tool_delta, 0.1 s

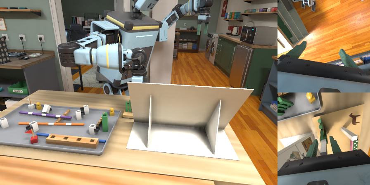R 1 374 797, 0 100 -1, 13 1 99, 39. L 483 109 1411, 0 100 0, 67 0 74, 110. Base. Camera 1339, 0 40 92, 100 -1 0

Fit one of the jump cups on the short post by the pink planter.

R503498452 L500500500 B500500500
